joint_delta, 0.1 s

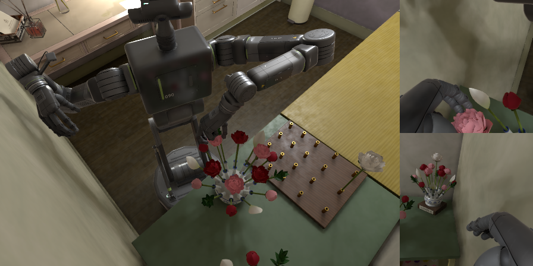R joints 137 141 -60 136 -49 102 -156, 94 -376 419, 26 44 -86, 96 -10 25, 96, tips 15 -12 123, 21 106 124, 4 106 125, -13 107 122, -28 104 102. L joints 116 44 -97 130 110 -53 -22, 297 47 339, 25 5 -97, 21 97 10, 49, tips 15 -14 124, 24 -78 125, 6 -78 125, -10 -43 56, -22 -42 51. Torso joints 384. Base. Camera 734 -155 1092, -53 18 -83, 37 93 -3

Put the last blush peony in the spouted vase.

R501501498501499500499500 L489503474504476520495485t501484498i500506500m500508498r500500500l500500500
